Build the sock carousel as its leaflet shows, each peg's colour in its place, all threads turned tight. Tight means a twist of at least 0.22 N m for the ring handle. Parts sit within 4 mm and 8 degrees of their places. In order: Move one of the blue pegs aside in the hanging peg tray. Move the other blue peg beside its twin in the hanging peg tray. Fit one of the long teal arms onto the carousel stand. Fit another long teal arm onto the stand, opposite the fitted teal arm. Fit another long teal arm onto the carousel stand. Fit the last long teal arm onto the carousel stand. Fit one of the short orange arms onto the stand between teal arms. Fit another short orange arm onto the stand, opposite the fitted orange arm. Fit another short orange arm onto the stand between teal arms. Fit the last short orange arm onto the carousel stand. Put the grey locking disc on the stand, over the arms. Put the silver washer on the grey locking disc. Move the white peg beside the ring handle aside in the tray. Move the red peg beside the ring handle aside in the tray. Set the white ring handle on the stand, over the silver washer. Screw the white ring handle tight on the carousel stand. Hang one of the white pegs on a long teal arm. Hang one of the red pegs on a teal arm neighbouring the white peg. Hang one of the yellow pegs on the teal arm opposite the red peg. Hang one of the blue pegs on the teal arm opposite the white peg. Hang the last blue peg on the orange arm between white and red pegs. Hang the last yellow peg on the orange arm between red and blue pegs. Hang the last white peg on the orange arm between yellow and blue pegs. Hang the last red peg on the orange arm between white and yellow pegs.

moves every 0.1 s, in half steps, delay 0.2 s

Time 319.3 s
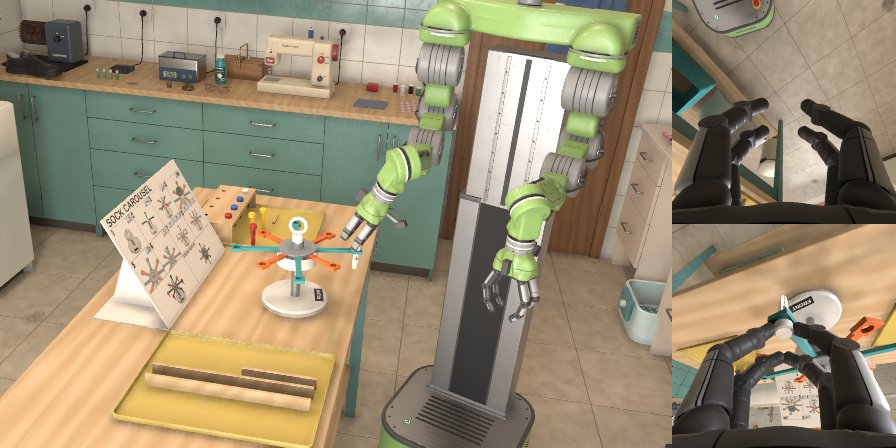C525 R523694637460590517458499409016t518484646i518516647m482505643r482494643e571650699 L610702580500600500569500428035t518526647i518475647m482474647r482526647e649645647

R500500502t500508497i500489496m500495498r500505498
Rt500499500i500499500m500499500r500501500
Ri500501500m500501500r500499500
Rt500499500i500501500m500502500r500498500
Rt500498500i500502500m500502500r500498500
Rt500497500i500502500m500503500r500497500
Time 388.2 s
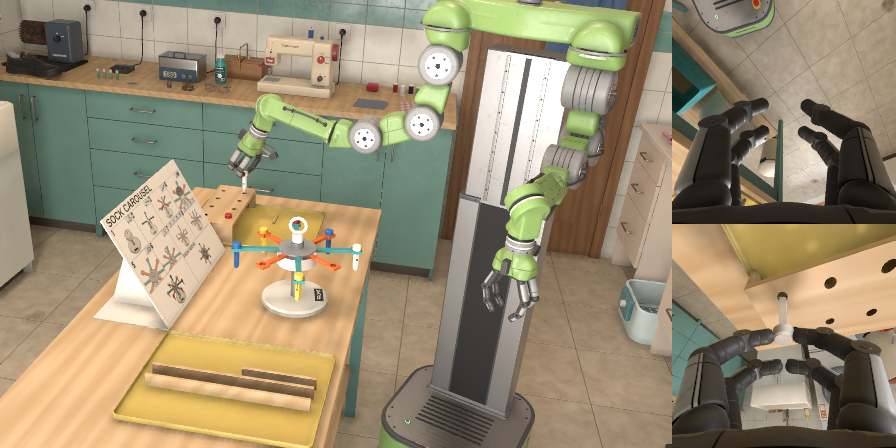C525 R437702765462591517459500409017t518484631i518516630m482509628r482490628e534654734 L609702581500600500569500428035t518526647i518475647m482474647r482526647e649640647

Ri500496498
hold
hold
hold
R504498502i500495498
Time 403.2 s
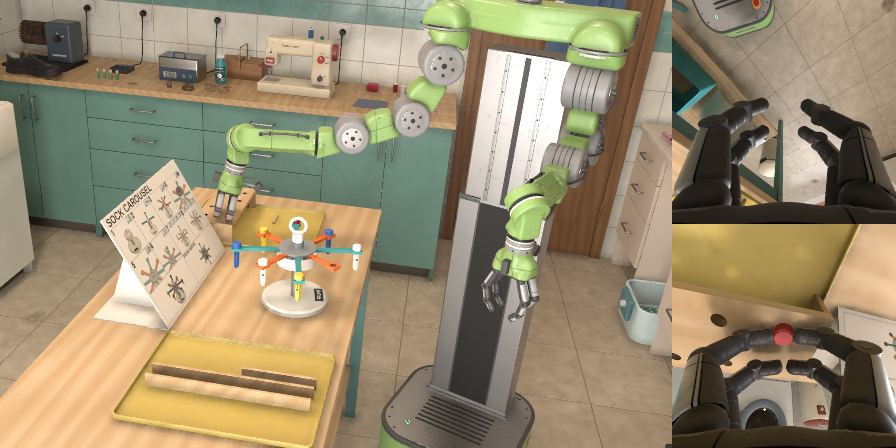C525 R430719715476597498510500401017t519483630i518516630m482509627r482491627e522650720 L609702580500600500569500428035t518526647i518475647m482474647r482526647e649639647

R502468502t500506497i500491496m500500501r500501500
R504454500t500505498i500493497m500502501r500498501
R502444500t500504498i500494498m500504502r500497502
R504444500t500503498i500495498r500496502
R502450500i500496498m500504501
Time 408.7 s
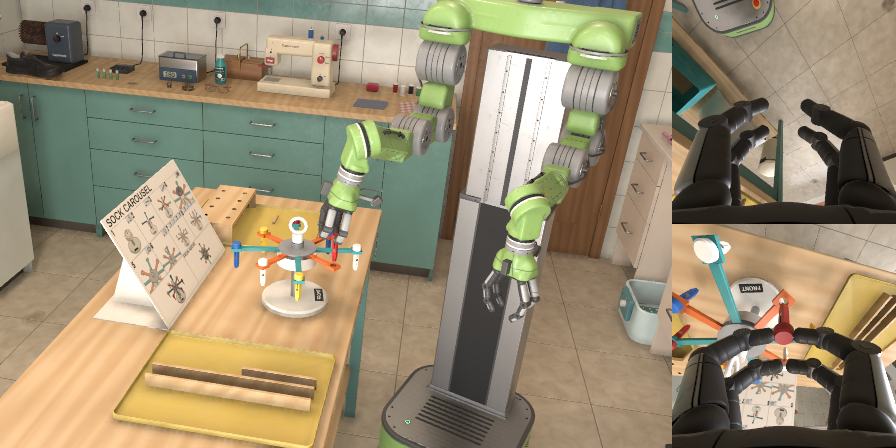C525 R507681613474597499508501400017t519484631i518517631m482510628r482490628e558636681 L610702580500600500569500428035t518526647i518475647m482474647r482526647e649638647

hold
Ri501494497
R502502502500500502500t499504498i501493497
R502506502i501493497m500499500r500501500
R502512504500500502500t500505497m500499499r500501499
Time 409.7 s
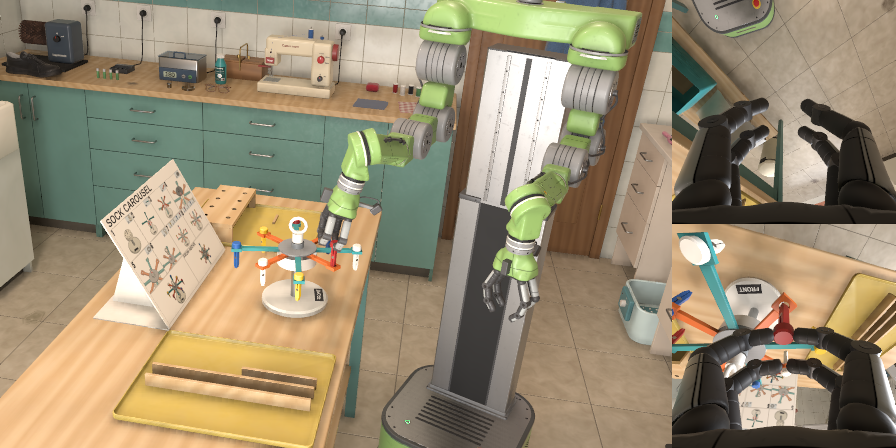C525 R507688613472596498508500400017t519484631i518516630m482510628r482490628e559640683 L610702580500600500569500428035t518526647i518475647m482474647r482526647e649638647

R500546502i501492497m500499500
R502532502i501492497
R502518502
hold
Rt500504498i501493497m500501500r500499500
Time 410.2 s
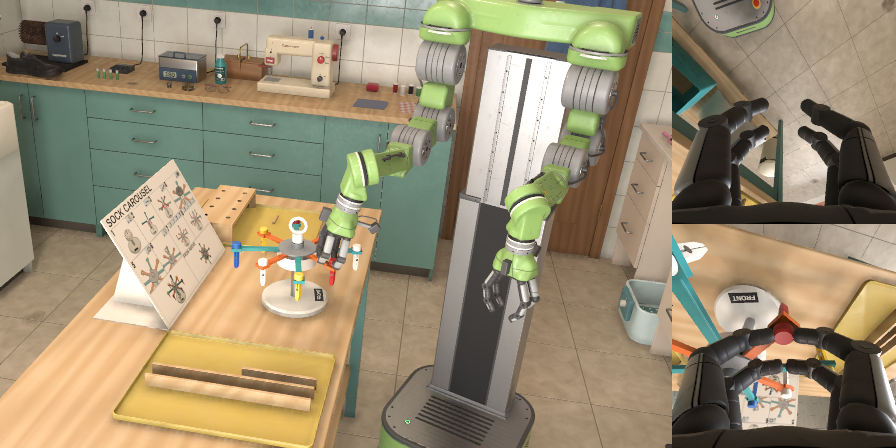C525 R507698613472596498508500400017t519484630i518517631m482509628r482491628e559644683 L610702580500600500569500428035t518526647i518475647m482474647r482526647e649638647

Rm500502501
Rt500504499i501494498r500498501
Rt500502499i500497498m500501500r500499500
Rt500500499i500499500m500499499r500501500
Rt500499499i500501500m500500499r500500499
Rt500498500i500501500m500501500r500499500
Rt500498500i500502500m500502500r500497500
Rt500497500i500503500m500503500r500497500
Rt500492500i500510500m500512501r500489501
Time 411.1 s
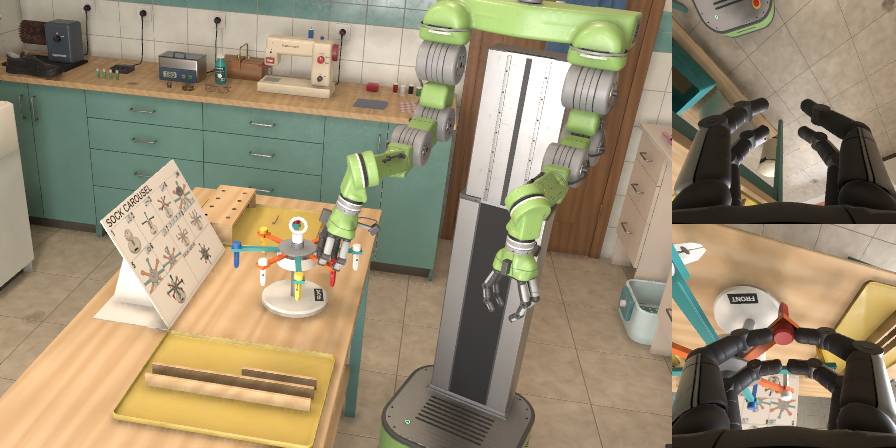C525 R507698613472596498508500400021t519481630i518518630m482511628r482489628e559644683 L610702580500600500569500428035t518526647i518475647m482474647r482526647e649638647

Rt500494500i500511500m500512502r500488502
Ri500508500m500511502e500522498
Ri500501500m500506502r500494502e500522498
Ri500497500
hold
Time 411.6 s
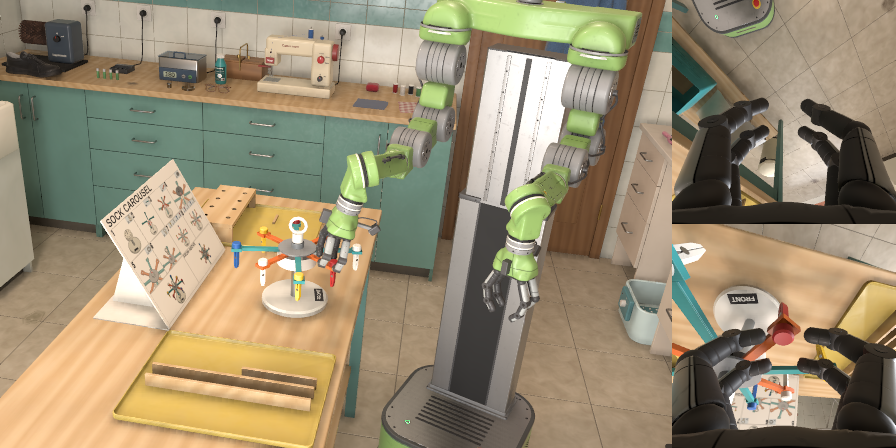C525 R507698613472596498508500400038t519474630i518528631m482524630r482477630e559646683 L610702580500600500569500428035t518526647i518475647m482474647r482526647e649638647

R502494504
R502484504
R506472502
R512462500500498500500
R532464498502494498500
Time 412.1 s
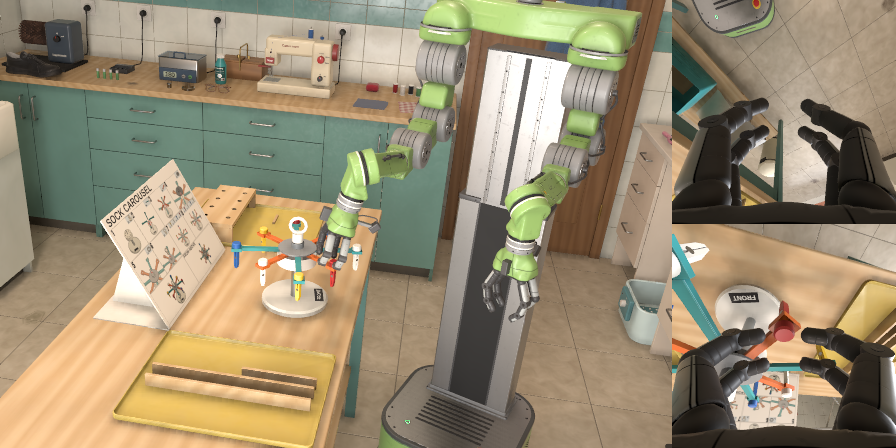C525 R508695613472596498508500400034t519474630i518525630m482525630r482475631e559646683 L610702580500600500569500428035t518526647i518475647m482474647r482526647e649638647

R558476496504490494500
R582494494506486490500
R598508494506484488500
R608518496506482488500
R610522500504480486500
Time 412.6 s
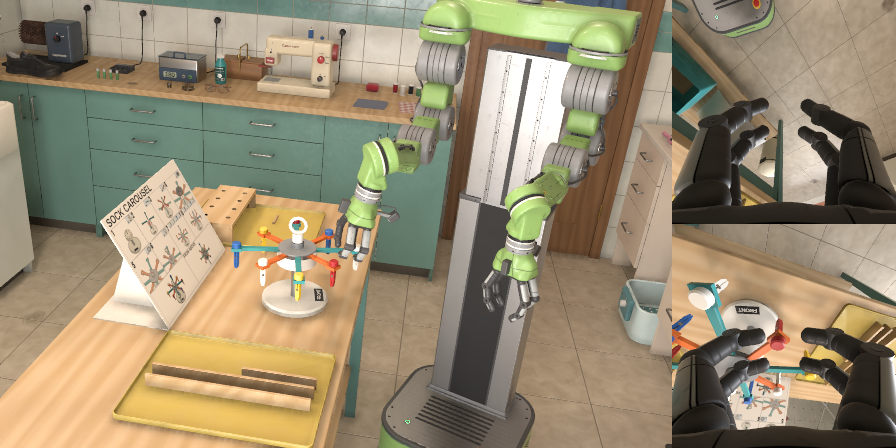C525 R524691612478597498518502402034t519474630i518525630m482525630r482475631e564643684 L610702580500600500569500428035t518526647i518475647m482474647r482526647e649638647

R610522504504480486500e530512512 Le498498498
R610522508504480486500
R610522510504480486500
R608522512504480486500
R606522514504480486500
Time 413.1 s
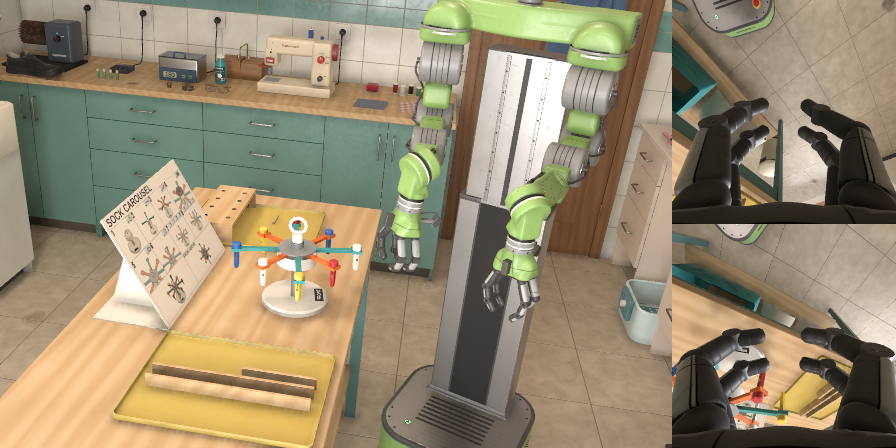C525 R553697612489599499536503407034t519474630i518525630m482525630r482475631e573645688 L610702580500600500569500428035t518526647i518475647m482474647r482526647e649638647

R600520516502480486500
R582518518502484488500
R556512514500490490500
R532506508500494494500
R514502504
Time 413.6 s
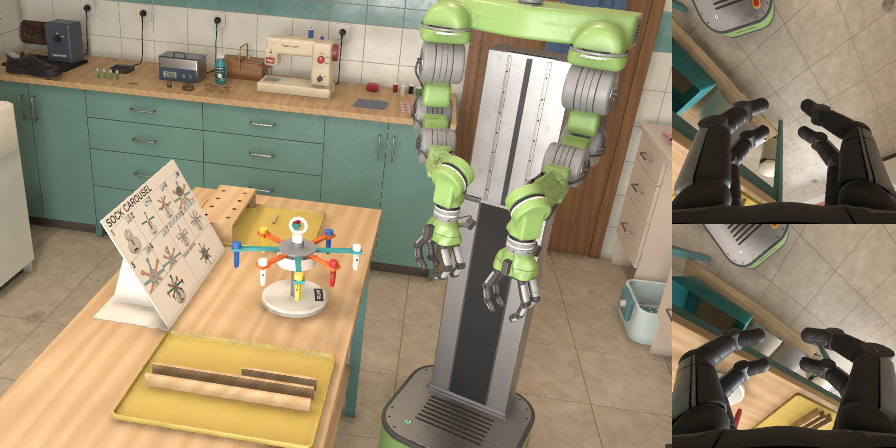C525 R576702616498600500550501413034t519474630i518525630m482525630r482475631e578647693 L610702580500600500569500428035t518526647i518475647m482474647r482526647e649638647

hold
hold
hold
hold
hold
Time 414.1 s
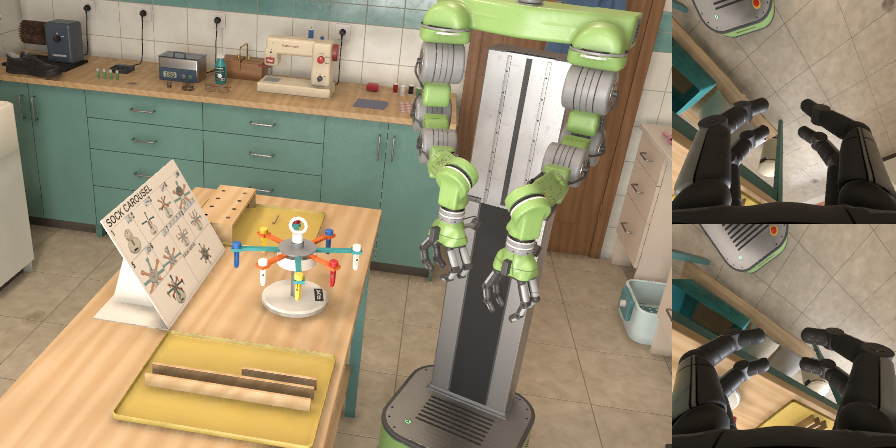C525 R578702616500600500551500414034t519474630i518525630m482525630r482475631e578647693 L610702580500600500569500428035t518526647i518475647m482474647r482526647e649638647

hold
hold
hold
hold
hold
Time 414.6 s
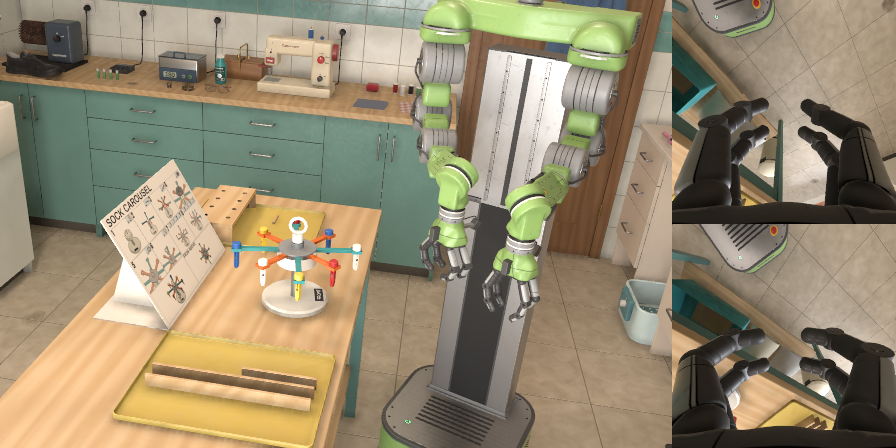C525 R578702616500600500551500414034t519474630i518525630m482525630r482475631e578647693 L610702580500600500569500428035t518526647i518475647m482474647r482526647e649638647

done
